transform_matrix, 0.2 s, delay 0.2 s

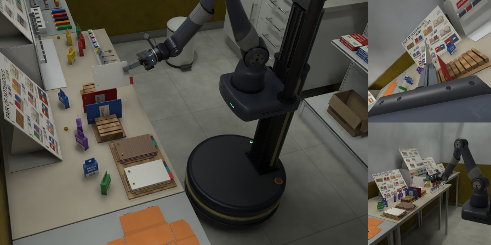R 618 -88 204, 97 10 -23, 0 -92 -40, 1. Base. Camera 961 1247 1182, -31 -66 -68, -93 37 7
matrix: 0.256 0.001 0.967 0.618 -0.386 -0.917 0.103 -0.088 0.886 -0.400 -0.235 0.204; gripper: 0.001
base: 0.000 0.000 0.000

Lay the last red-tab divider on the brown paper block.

matrix: 0.258 0.003 0.966 0.612 -0.634 -0.754 0.172 -0.019 0.729 -0.656 -0.193 0.198; gripper: 0.000
